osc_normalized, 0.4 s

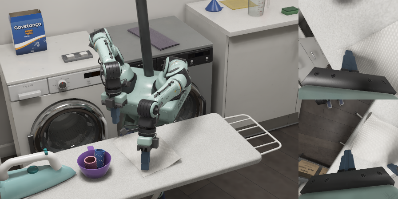R 428 91 963, 5 3 -100, 3 100 3, 0. L 595 292 898, 33 6 -94, -93 -16 -34, 0. Camera 1901 891 2002, -80 -35 -49, -39 92 -3

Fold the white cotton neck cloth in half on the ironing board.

[0.148, 0.129, -0.245, -0.004, -0.007, -0.024, 1.00, 0.000, 0.000, 0.000, 0.000, 0.000, 0.000, 1.00]
